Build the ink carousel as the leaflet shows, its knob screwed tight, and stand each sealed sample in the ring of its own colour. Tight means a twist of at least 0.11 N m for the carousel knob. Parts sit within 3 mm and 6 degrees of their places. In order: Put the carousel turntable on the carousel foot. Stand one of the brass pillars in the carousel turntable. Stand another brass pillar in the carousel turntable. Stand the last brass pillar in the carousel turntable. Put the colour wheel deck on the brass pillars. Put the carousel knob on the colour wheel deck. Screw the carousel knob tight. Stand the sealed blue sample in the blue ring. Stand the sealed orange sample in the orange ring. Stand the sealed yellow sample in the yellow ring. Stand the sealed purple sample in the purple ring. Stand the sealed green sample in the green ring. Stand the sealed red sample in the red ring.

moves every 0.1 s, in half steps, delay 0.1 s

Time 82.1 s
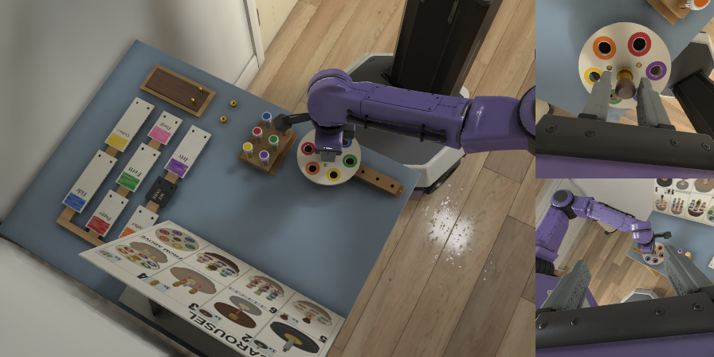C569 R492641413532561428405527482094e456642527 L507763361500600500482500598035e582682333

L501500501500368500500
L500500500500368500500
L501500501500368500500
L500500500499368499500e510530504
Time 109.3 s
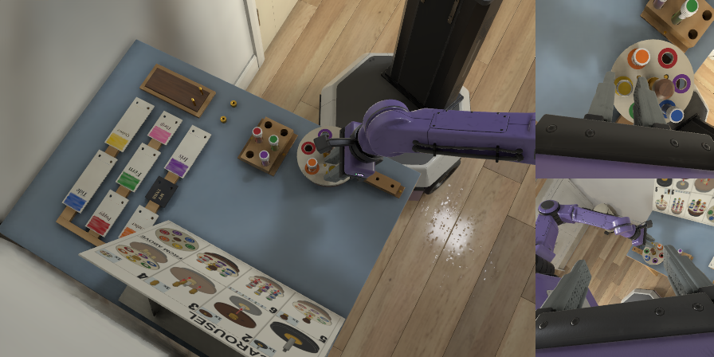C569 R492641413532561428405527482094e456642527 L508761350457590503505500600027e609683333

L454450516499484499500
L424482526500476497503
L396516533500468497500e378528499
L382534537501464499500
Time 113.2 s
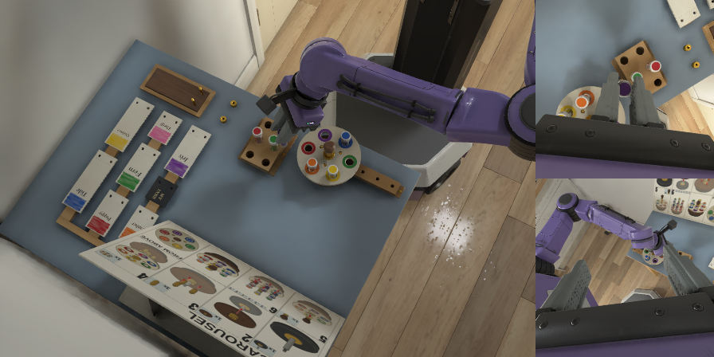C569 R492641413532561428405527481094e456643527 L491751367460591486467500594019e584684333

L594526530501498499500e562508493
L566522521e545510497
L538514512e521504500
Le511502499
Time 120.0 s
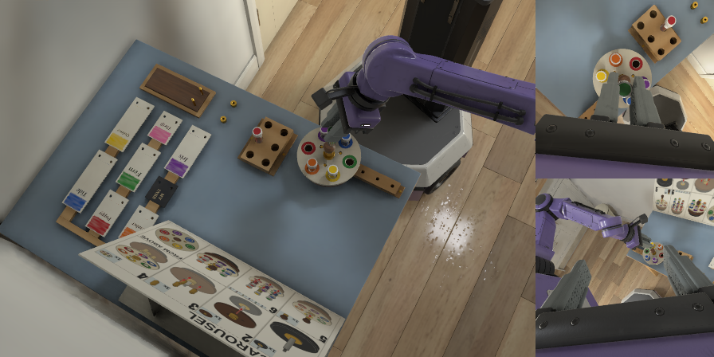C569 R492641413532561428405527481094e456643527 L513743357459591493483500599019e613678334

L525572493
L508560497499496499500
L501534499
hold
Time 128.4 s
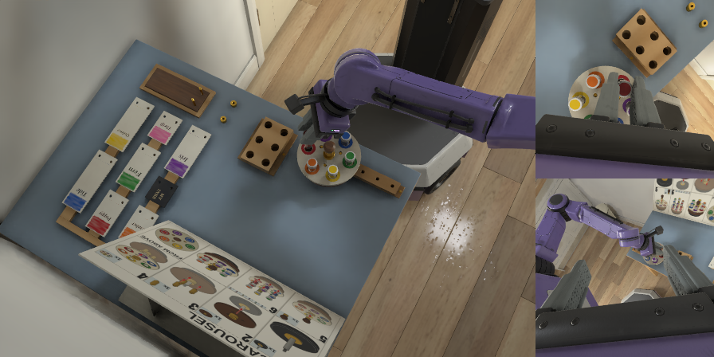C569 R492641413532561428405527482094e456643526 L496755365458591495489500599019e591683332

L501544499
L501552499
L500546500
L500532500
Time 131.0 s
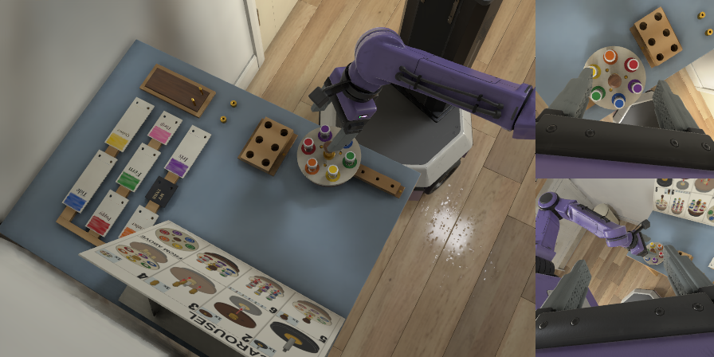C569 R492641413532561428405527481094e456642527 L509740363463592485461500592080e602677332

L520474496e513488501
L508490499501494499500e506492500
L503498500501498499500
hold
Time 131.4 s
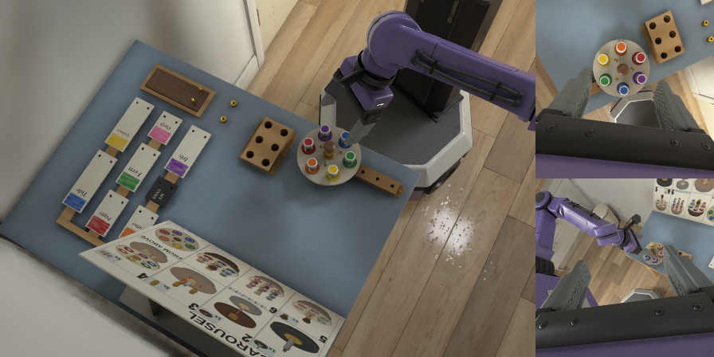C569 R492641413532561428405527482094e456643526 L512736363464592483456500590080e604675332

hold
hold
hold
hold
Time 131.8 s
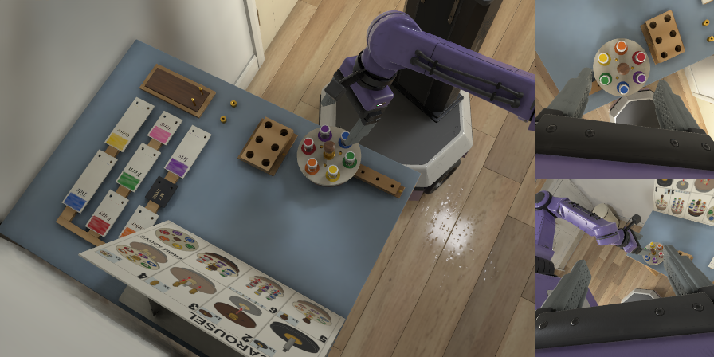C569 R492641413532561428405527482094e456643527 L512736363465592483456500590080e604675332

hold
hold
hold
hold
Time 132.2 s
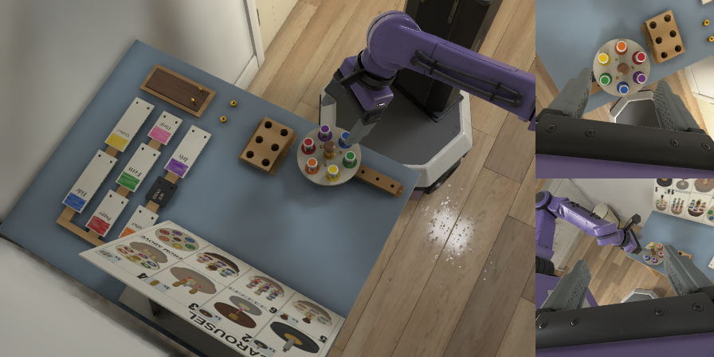C569 R492641413532561428405527482094e456643527 L512736363465592483456500590080e604675332

done
